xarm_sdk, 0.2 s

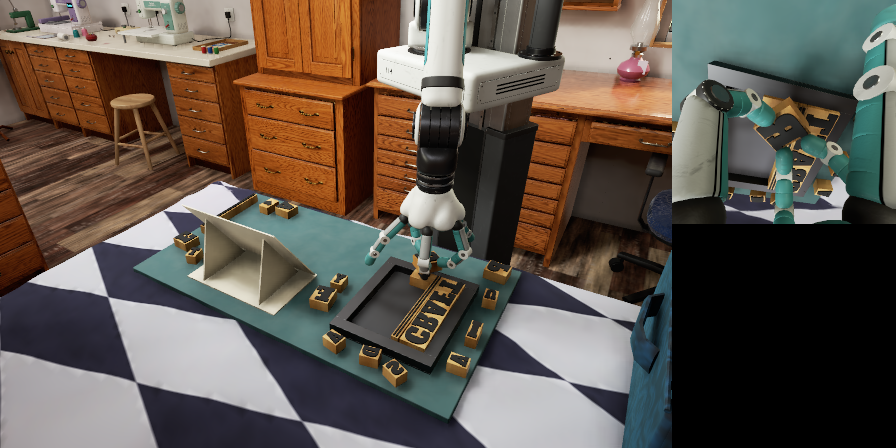R 372 358 73, 0 0 -100, 23 97 0, 36, tips 0 -27 133, 104 -34 137, 14 21 133, -15 21 133, -99 -32 139. Base. Camera 847 866 567, -42 -74 -52, -86 51 -4
arm.set_servo_cartesian([372.0, 357.8, 73.1, -179.9, -0.1, 166.7])
arm.set_gripper_position(192)
arm.move_thumb(0.0, -26.8, 133.1)
arm.move_index(103.8, -33.8, 137.2)
arm.move_middle(14.4, 21.0, 132.6)
arm.move_ring(-14.6, 20.6, 132.8)
arm.move_little(-99.4, -32.3, 139.3)
base.move(0.0, 0.0, 0.0)

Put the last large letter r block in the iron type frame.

arm.set_servo_cartesian([389.5, 361.0, 70.8, -179.9, 0.2, 143.7])
arm.set_gripper_position(111)
arm.move_thumb(0.0, -23.6, 130.7)
arm.move_index(105.2, -34.4, 136.1)
arm.move_middle(14.3, 18.8, 131.5)
arm.move_ring(-14.3, 18.1, 131.6)
arm.move_little(-100.0, -32.4, 139.1)
